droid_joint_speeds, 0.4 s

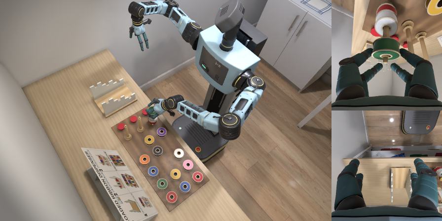R joints -63 73 88 122 97 -115 -73, 296 -454 289, 0 0 -100, 0 100 0, 112, tips 19 -66 131, 19 66 131, -19 66 131, -19 -66 131. L joints 98 25 -111 109 -114 36 130, 472 -74 160, 33 -55 -77, 85 53 -2, 50, tips 19 32 131, 19 -34 131, -19 -17 129, -19 17 129. Torso joints 695. Base. Camera 860 524 1333, -33 -40 -86, -81 59 4

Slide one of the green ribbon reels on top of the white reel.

[0.01, 0.01, 0.01, -0.01, 0.01, -0.02, 0.00, 0.00, 0.000, 0.000, 0.000, 0.000, 0.000, 0.000, 0.000, 0.000, 0.000, 0.000, 0.000, 0.000, -0.15, -0.05, -0.08, -0.09, -0.22, -0.08, 0.10, 0.68, 0.000, -0.016, -0.002, 0.000, 0.022, -0.008, 0.000, 0.019, -0.005, 0.000, -0.019, -0.005, -0.006, 0.000, 0.000, 0.000]
